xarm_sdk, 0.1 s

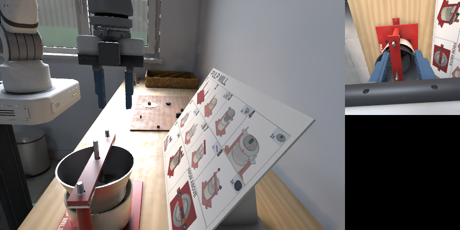R 453 -359 1079, 0 0 -100, 100 5 0, 41. Base. Camera 541 -743 1202, 7 93 -36, 100 -5 6
arm.set_servo_cartesian([452.7, -359.4, 1078.7, -179.8, -0.2, 92.9])
arm.set_gripper_position(314)
base.move(0.0, 0.0, 0.0)

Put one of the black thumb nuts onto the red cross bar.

arm.set_servo_cartesian([464.2, -303.7, 1074.5, -180.1, -0.6, 93.4])
